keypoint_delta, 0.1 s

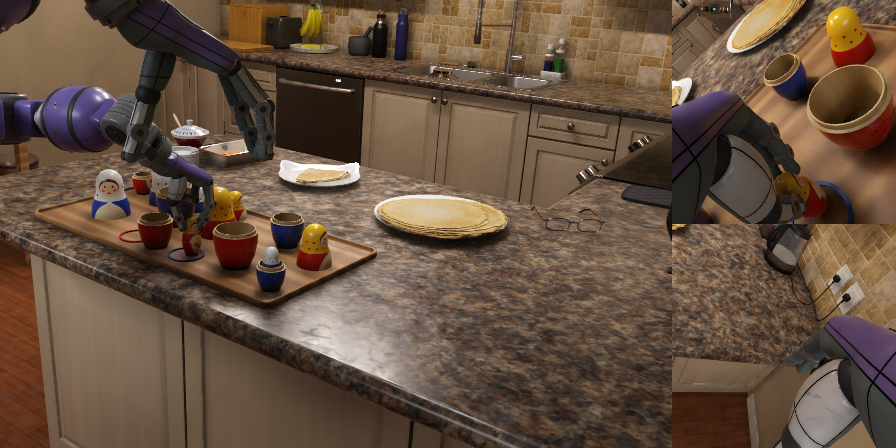R -125 168 681, 0 100 0, 93 0 36, 96, tips 15 -12 123, 21 106 124, 4 106 125, -13 107 122. L -243 455 1275, 1 100 0, -82 1 -57, 15, tips 15 -28 124, 24 -59 125, 6 -59 124, -10 -43 56. Base. Camera 523, 1 33 94, 100 -4 0

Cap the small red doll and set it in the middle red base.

R500500501 L500502500510500508485500491t501486496i499505498m500509496r500500500 B500500500
